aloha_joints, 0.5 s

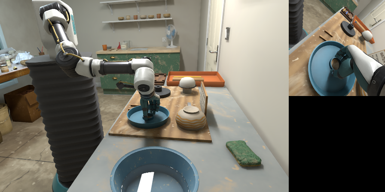R joints 16 50 66 84 -87 -86, 388 -503 31, -1 0 -100, 40 92 0, 48, tips 15 15 124, 21 77 125, 4 79 125, -12 74 122, -28 76 109. Torso joints 449. Base. Camera 234 -1232 412, 18 91 -36, 98 -21 -5
[0.278, 0.880, 1.146, 1.474, -1.520, -1.498, 0.50, 0.015, 0.015, 0.124, 0.021, 0.077, 0.125, 0.004, 0.079, 0.125, -0.012, 0.074, 0.122, -0.028, 0.076, 0.109, 0.449, 0.000, 0.000, 0.000]

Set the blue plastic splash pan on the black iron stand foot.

[0.215, 0.943, 1.303, 1.537, -1.485, -1.365, 0.32, 0.016, 0.036, 0.120, 0.020, 0.065, 0.123, 0.004, 0.070, 0.123, -0.012, 0.071, 0.122, -0.028, 0.073, 0.109, 0.449, 0.000, 0.000, 0.000]
